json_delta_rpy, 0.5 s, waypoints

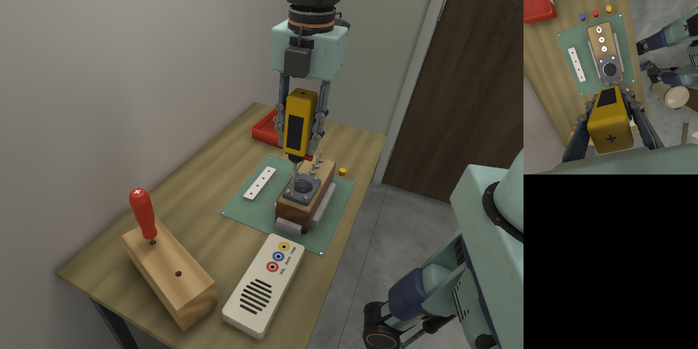R 374 -113 223, -1 0 -100, -97 25 1, 41. Camera 345 359 525, 15 -76 -64, -98 -21 2

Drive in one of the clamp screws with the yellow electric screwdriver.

{"arm": {"position": {"x": 2.4, "y": -1.5, "z": 0.0}, "rotation": {"roll": -0.1, "pitch": 0.0, "yaw": 0.0}, "grip": 0.20}}
